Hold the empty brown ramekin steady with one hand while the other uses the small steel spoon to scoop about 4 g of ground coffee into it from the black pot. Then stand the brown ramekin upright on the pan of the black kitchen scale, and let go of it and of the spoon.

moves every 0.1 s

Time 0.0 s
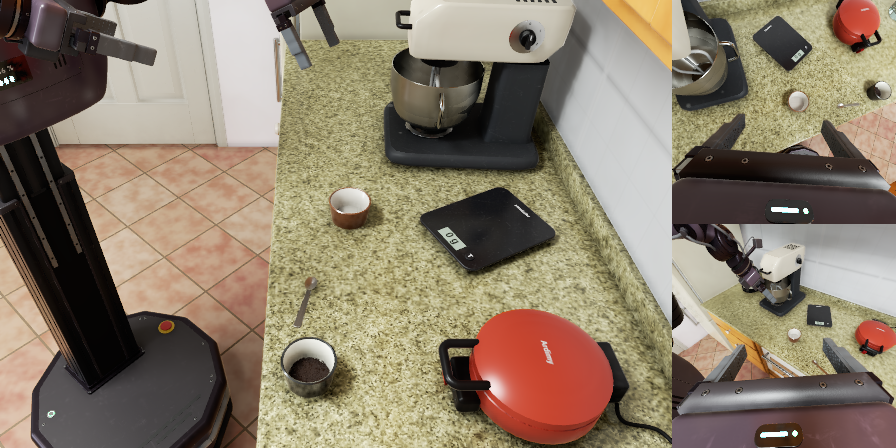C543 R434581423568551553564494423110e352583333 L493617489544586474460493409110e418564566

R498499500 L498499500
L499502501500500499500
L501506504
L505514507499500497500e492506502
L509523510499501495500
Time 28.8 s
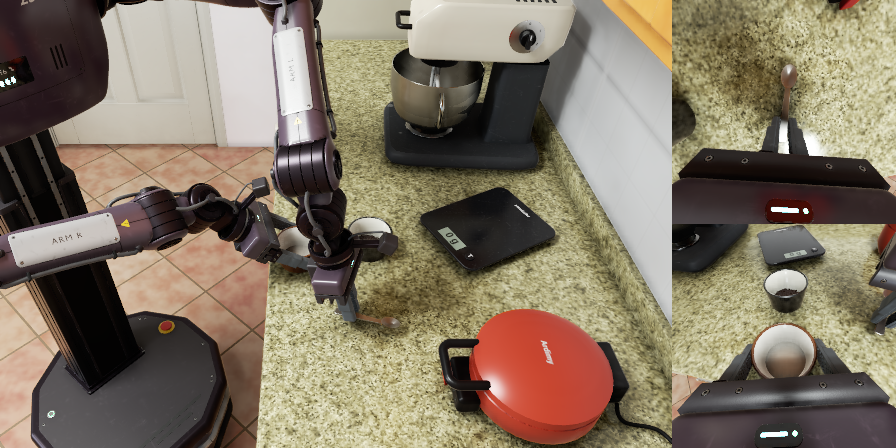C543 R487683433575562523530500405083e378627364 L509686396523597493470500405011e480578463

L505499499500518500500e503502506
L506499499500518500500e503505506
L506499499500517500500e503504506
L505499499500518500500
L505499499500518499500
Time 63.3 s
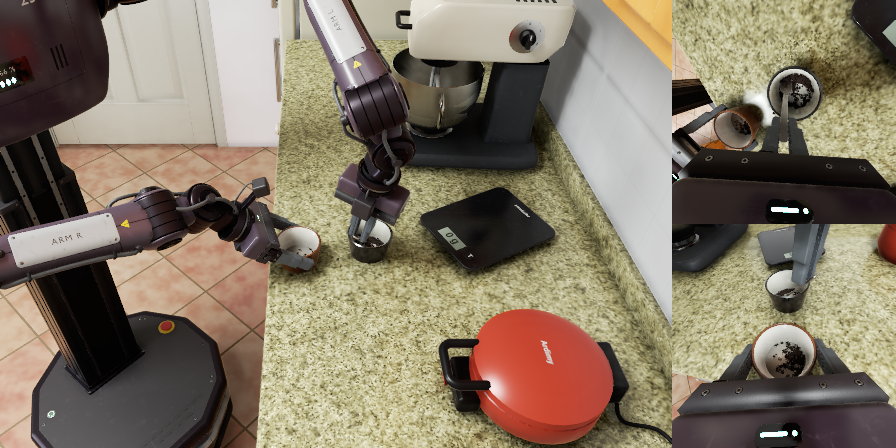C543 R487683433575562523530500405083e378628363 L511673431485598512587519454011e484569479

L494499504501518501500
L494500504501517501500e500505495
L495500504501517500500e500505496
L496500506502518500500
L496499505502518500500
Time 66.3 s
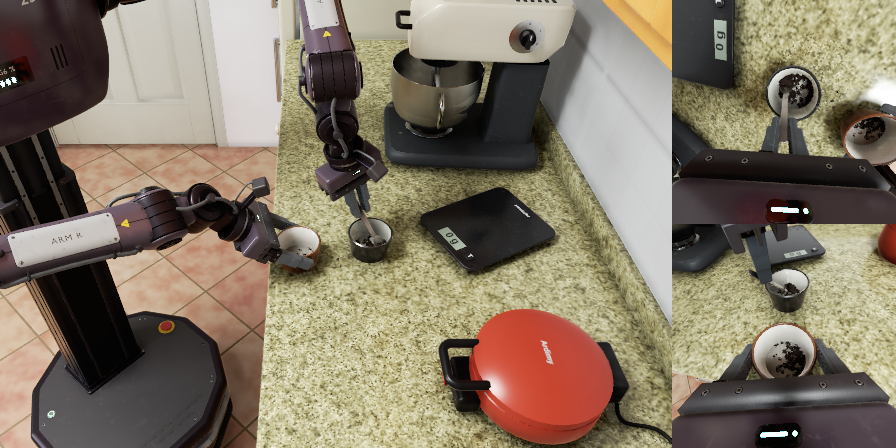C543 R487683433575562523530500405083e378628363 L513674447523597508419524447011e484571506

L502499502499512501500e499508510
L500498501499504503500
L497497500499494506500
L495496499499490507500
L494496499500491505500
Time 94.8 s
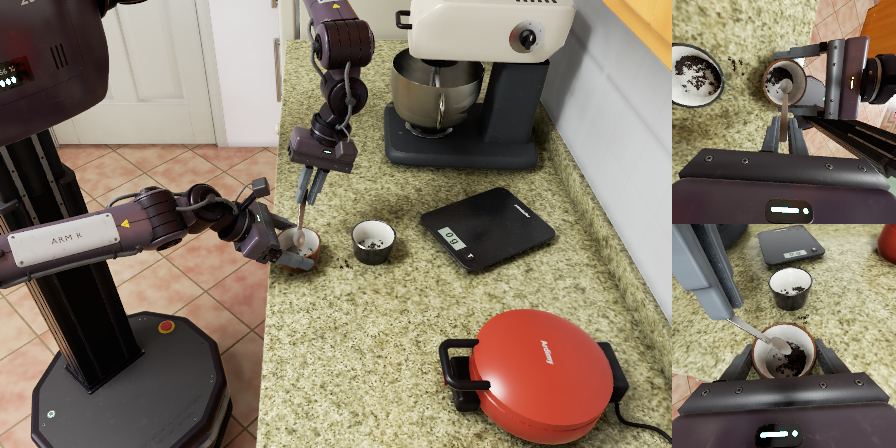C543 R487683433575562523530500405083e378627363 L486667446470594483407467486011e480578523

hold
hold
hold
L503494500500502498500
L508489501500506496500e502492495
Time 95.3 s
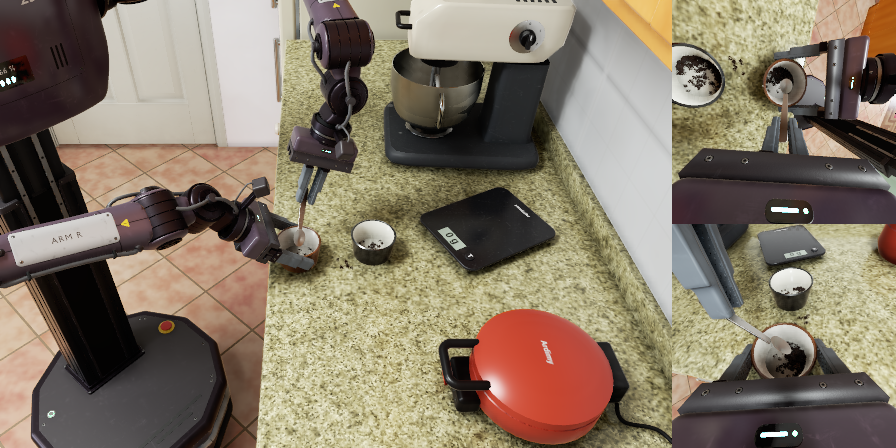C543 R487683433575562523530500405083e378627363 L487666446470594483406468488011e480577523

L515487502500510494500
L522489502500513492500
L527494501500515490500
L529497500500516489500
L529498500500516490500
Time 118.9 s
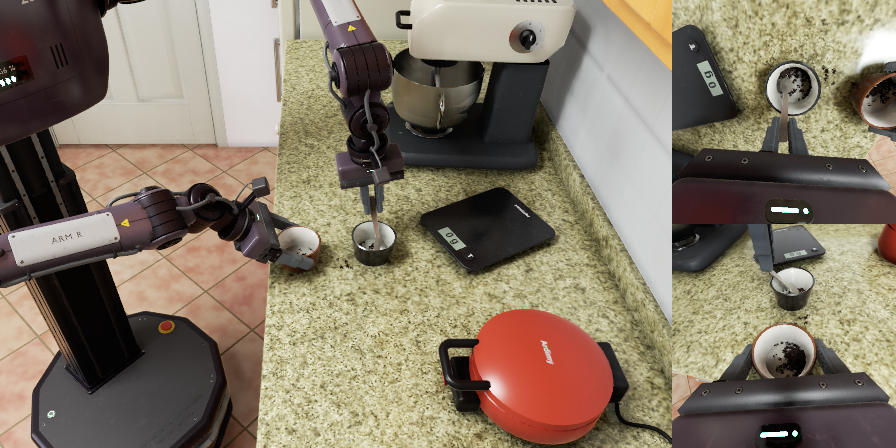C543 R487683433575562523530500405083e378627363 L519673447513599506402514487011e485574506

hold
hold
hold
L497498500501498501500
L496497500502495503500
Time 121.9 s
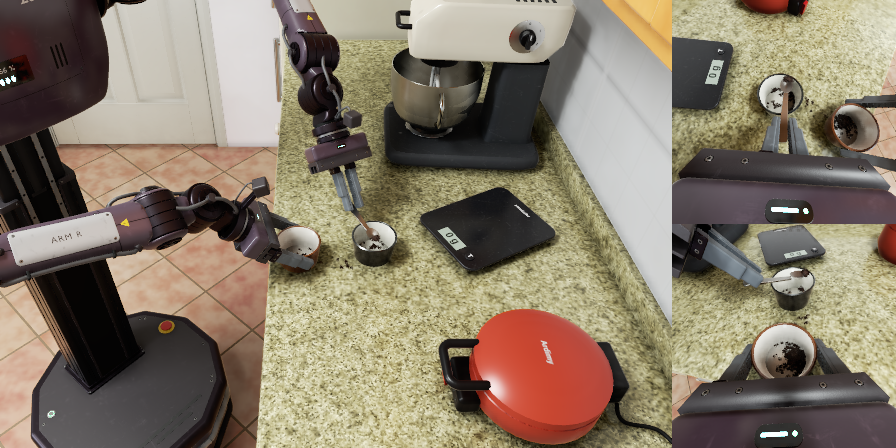C543 R487683433575562523530500405083e378627363 L510673449531576443412500453011e461583549

L481498504501517500500
L481498503501518501500
L481499503501518501500
L481499502501518500500
L481498501501518500500
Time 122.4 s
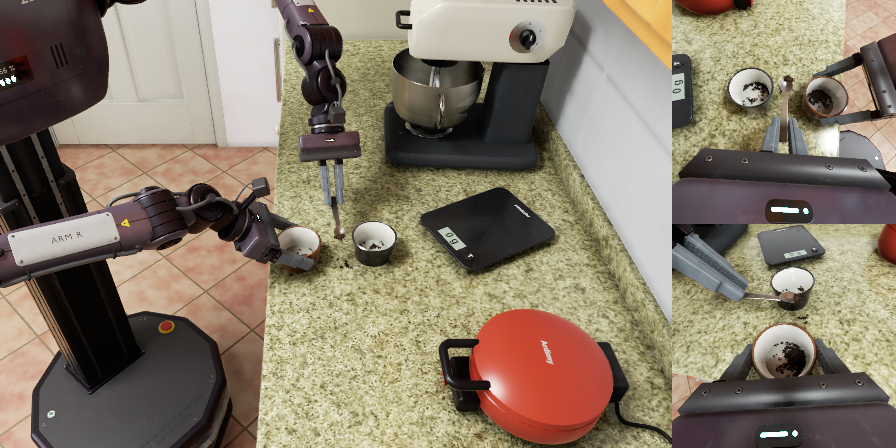C543 R487683433575562523530500405083e378627363 L499673451508577437401500487011e458582552

L481498500501518500500
L482498499502517501500
L484497498504513503500
L487496497507508504500
L490495497512502506500
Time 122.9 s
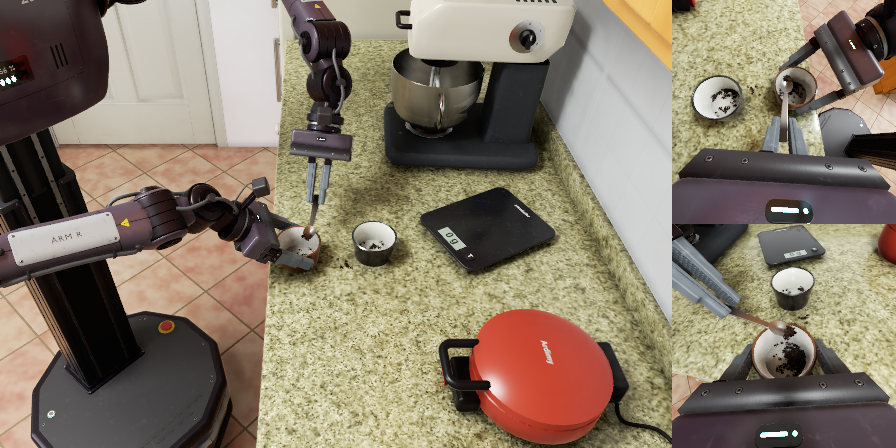C543 R487683433575562523530500405083e378627363 L491672451490580441401497513011e462582548

L492494498515497508500
L495493497516495508500
L495493496516495508500
L494494496516496508500
L495494495515496508500e522492467
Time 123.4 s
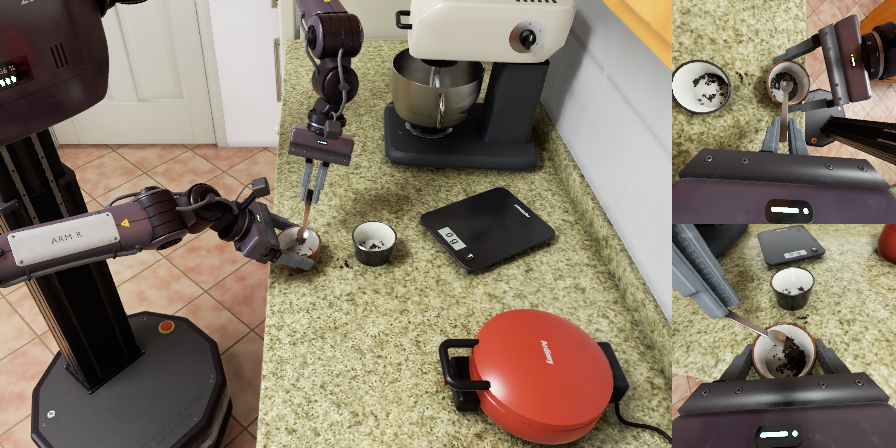C543 R487683433575562523530500405083e378627363 L488669449478592467402478503011e473581536

L495495495515496508500e522489464
L496495495515496507500e520490464
L496496495512496506500e515493469
L497497496508497504500
hold
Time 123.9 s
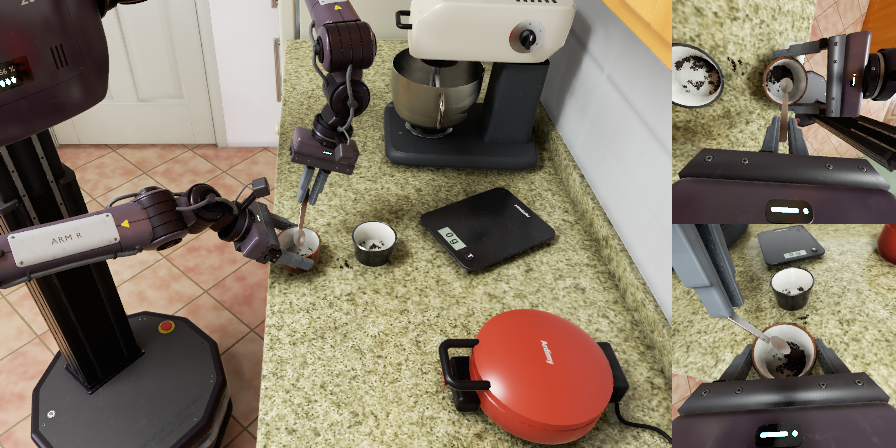C543 R487683433575562523530500405083e378627363 L487667446469594487406467489011e481576520

hold
hold
hold
hold
hold
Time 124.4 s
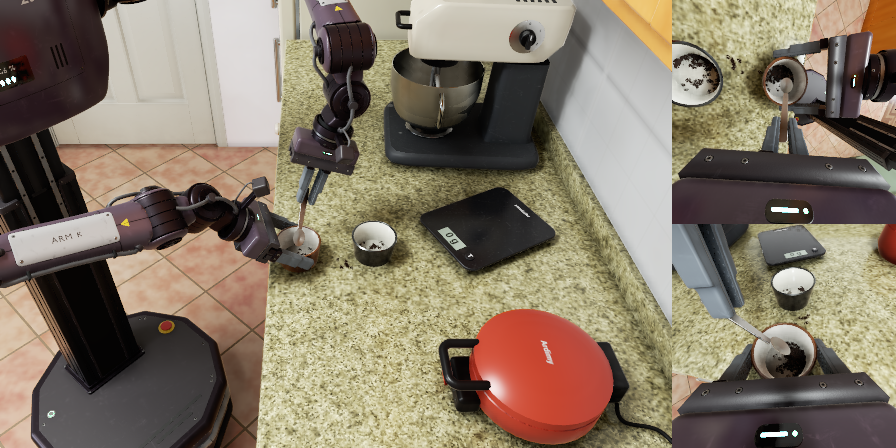C543 R487683433575562523530500405083e378627363 L487667446468594488406467489011e481576520

L502494500500503498500
L508489501500506496500
L519487502500509494500
L529488504500511493500
L537492504500512492500
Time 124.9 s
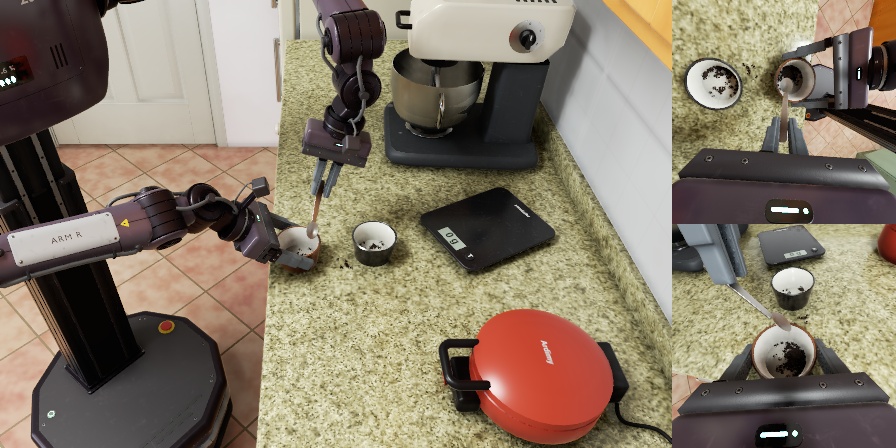C543 R487683433575562523530500405083e378627363 L495662447475596491403475502011e482574517

L541497504500512491500
L542500504501511491500
L539501504501510492500
L527506502503507494500
L514512499505503497500
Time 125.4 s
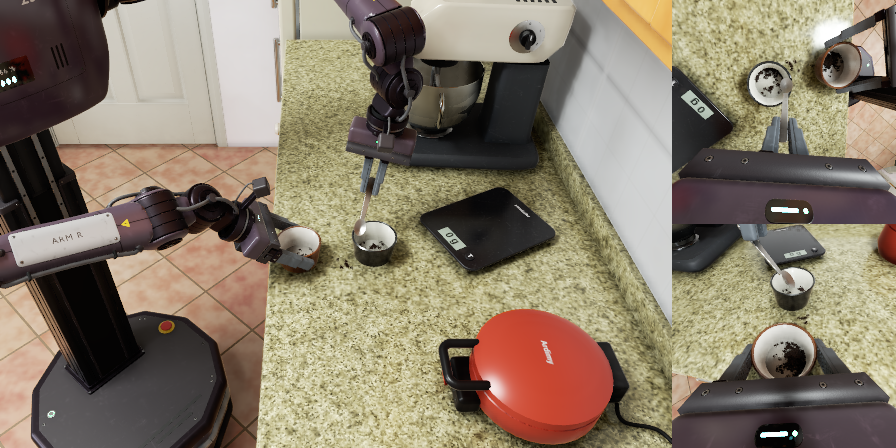C543 R487683433575562523530500405083e378627363 L517663449487599497403488520011e484572508

L504518497506500499500
L498519496507498499500
L496515496507497499500
L495510497505495499500
L494505499502491500500
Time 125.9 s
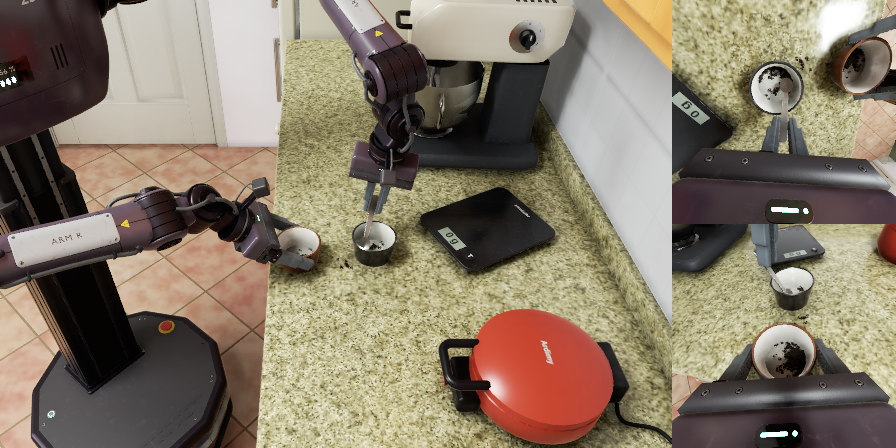C543 R487683433575562523530500405083e378627363 L518672447488599508402487516011e486575497

L494502499500487501500
L494500499499484502500
L494500499499483502500
L494500499498482502500e499501503
L494500498498482502500e500501505
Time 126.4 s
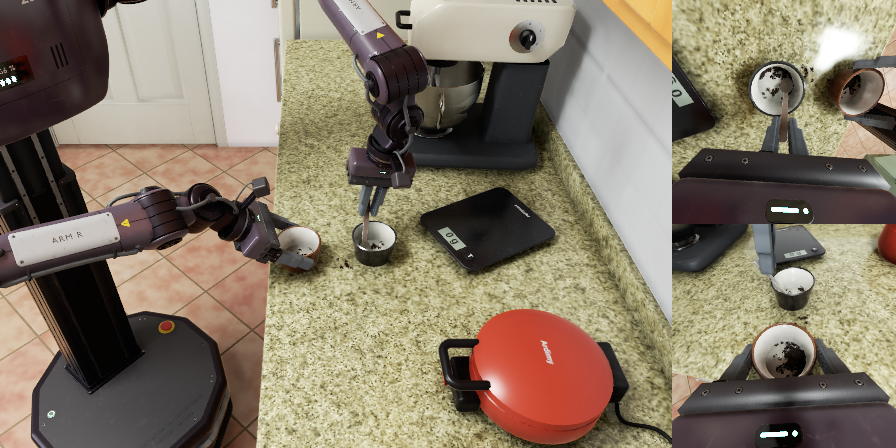C543 R487683433575562523530500405083e378627364 L516673446484599504402484489011e486577500

L494499498498483502500e499504505
L494499498497483502500
L495499497497482502500
L494500497498483502500
L494500497498483501500
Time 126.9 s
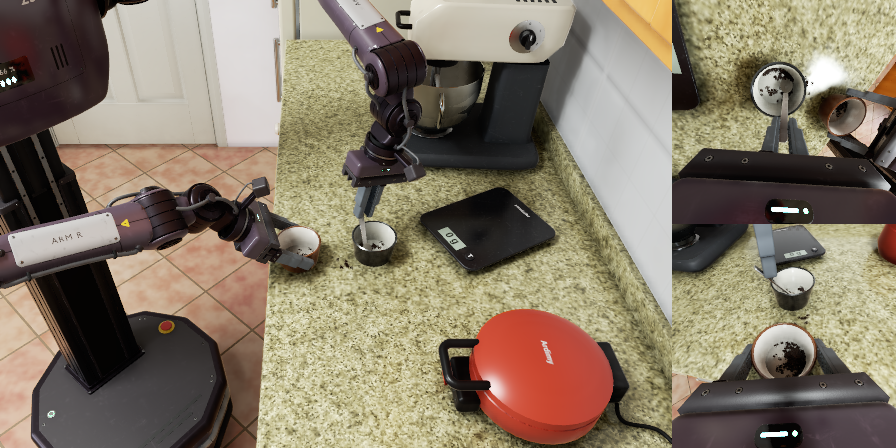C543 R487683433575562523530500405083e378627363 L513674445480598493412479457011e485579506

L495499497498483501500
L495499497499487500500
L496499498501492498500
L499498501503501497500
L501496503505509496500
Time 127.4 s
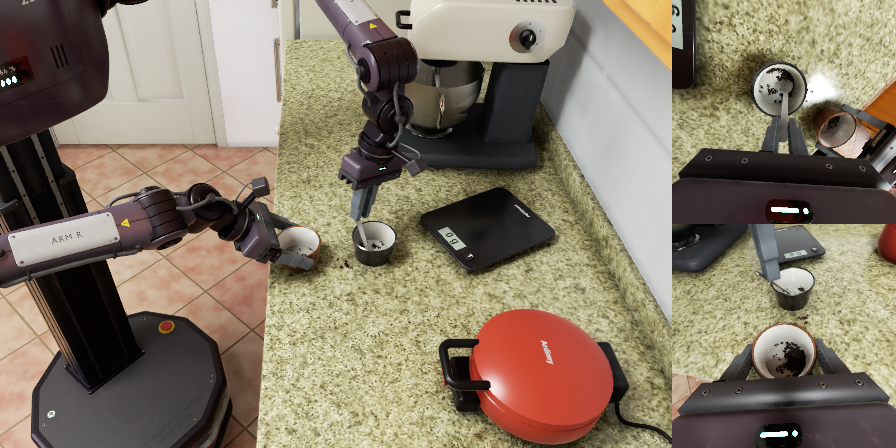C543 R487683433575562523530500405083e378627363 L512674444484598489423480440011e484580510

L500496503505510497500
L499497502504507498500
L499498502503504499500
hold
hold
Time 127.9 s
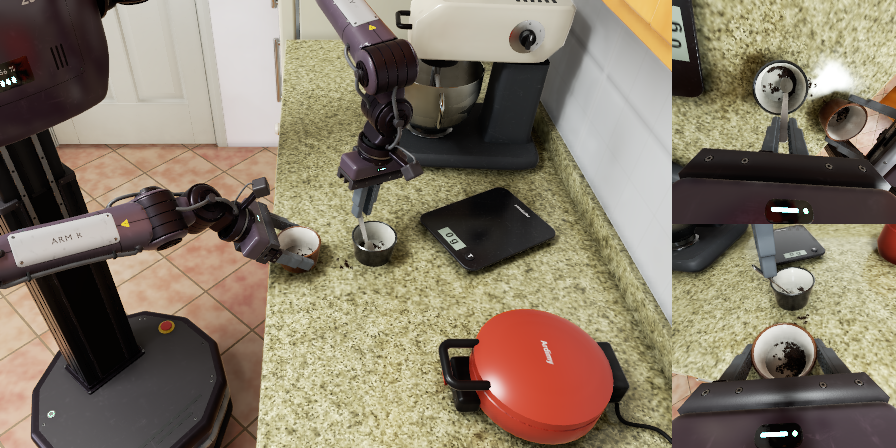C543 R487683433575562523530500405083e378627363 L513673445486599497416486448011e485579506

hold
L499499500
hold
hold
hold
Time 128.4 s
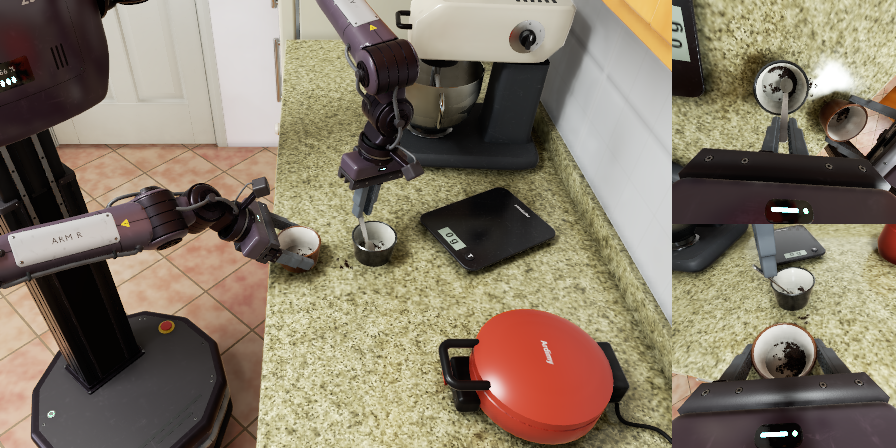C543 R487683433575562523530500405083e378627363 L513673445486599497416486448011e485579506

hold
hold
L499498501502502499500
L500497502504506498500e502492487
L501497502505511498500
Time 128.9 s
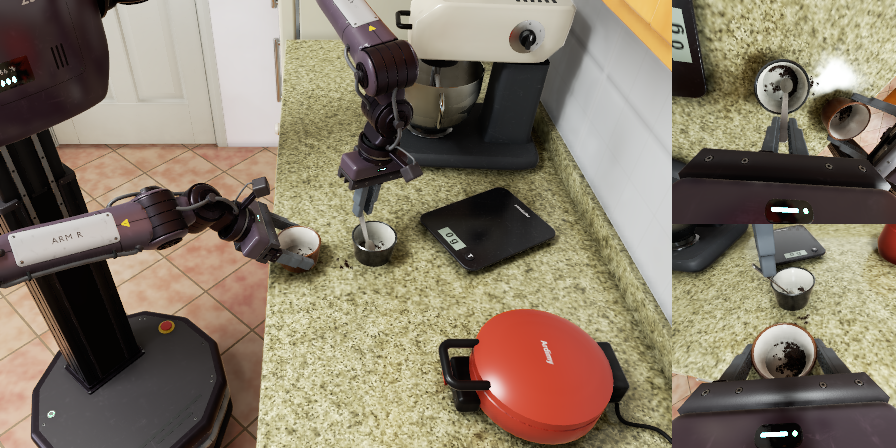C543 R487683433575562523530500405083e378627363 L513673445487599499414488450011e485577504

L503497503505514498500
L504498504505516497500
L505498504504518497500e501494487
L505498503503518497500e500492487
L505498502503517497500e500494488
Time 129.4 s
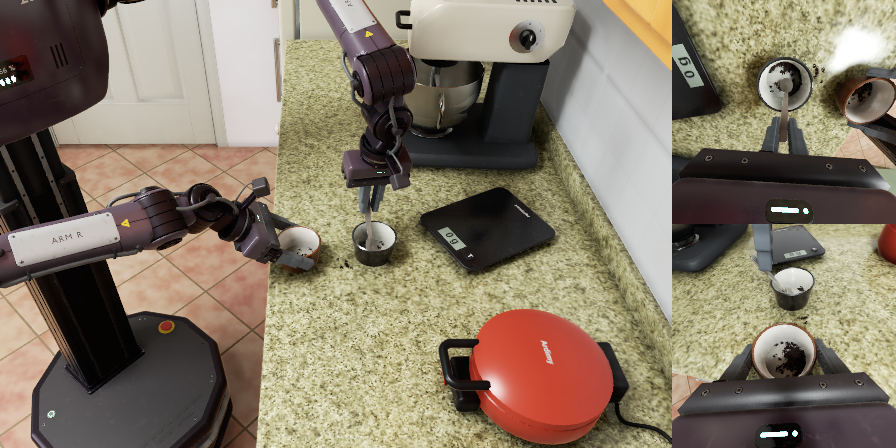C543 R487683433575562523530500405083e378627363 L516672447493599511403496476011e486573498

L504498501503516497500
L504499501501515498500
L502503500495511498500
L501504499489505499500
L500505498487502500500
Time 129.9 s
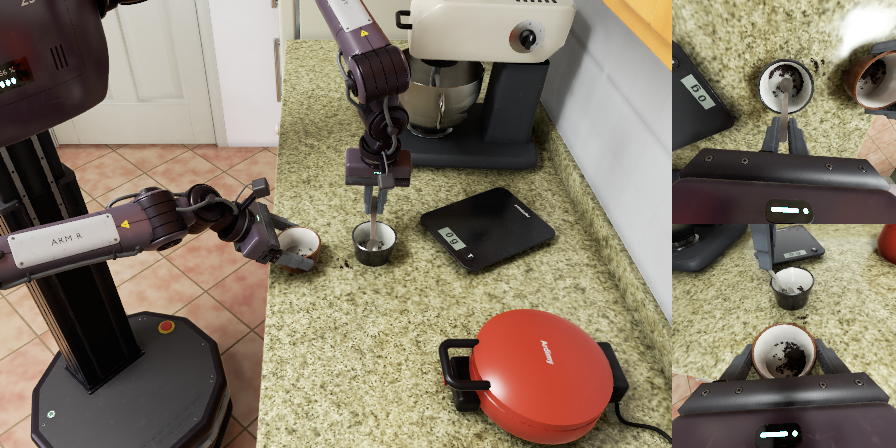C543 R487683433575562523530500405083e378628363 L519673447500600507400500502011e485573502

L499505496487501500500
L499503494491500500500
L498501495494499500500
L498501498492500500500
L498501503488500500500
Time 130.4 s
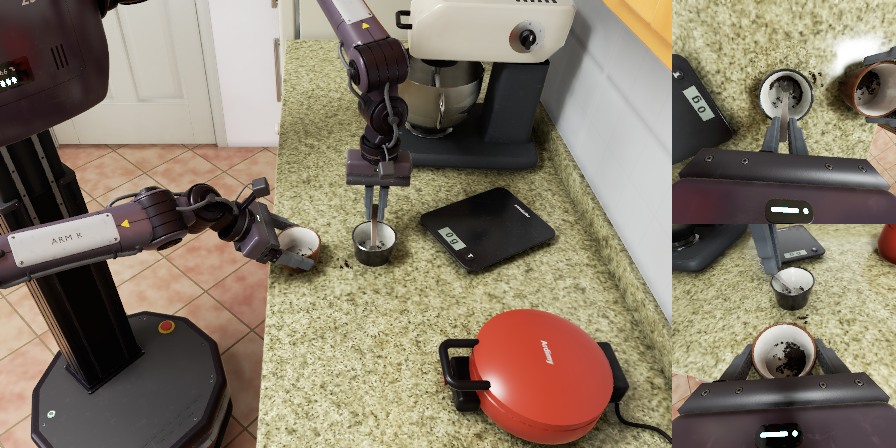C543 R487683433575562523530500405083e378628363 L519675445500599489400500503011e484575512

L499499506485500500500
L499498507483500500500
L498499505482500501500
L498499503481500501500
L499499503481500500500
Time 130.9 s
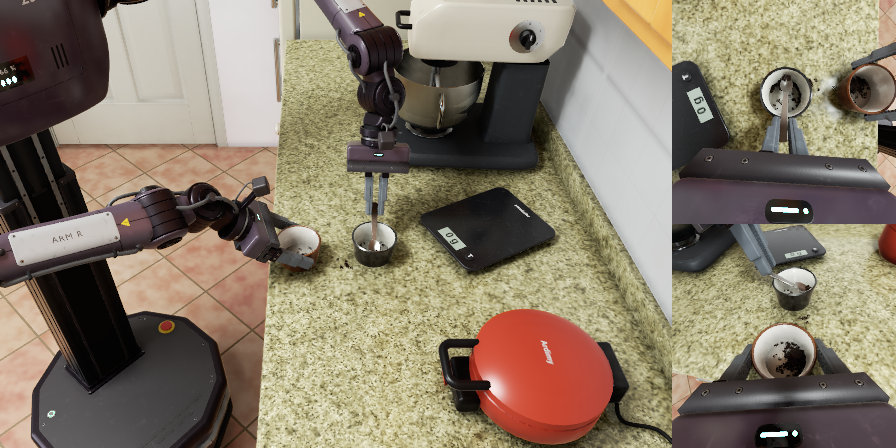C543 R487683433575562523530500405083e378628363 L519675448499591457400500503011e476580531

L498498503482500500500
L496496504484500500500
L492493504487501500500
L482493503493503500500
L473494501498504500500
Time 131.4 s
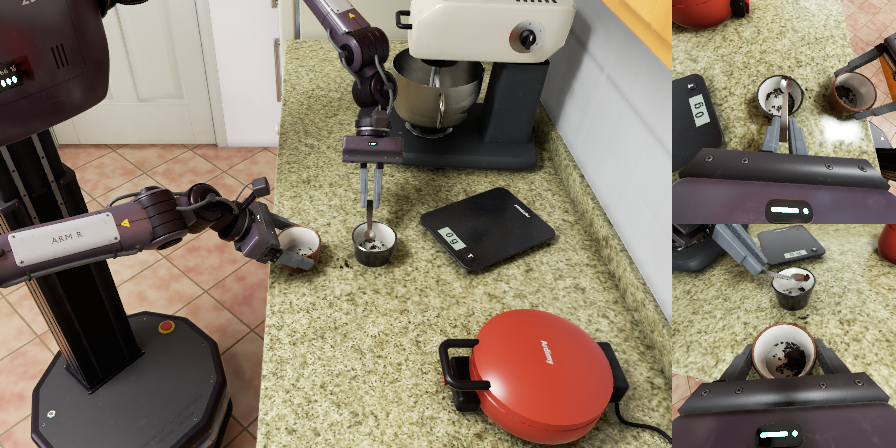C543 R487683433575562523530500405083e378627363 L516674450497577436400500505011e468583542

L467496500501505500500
L463497500501505500500
L463498500501505500500
L464498500502505501500
L469497500504504502500
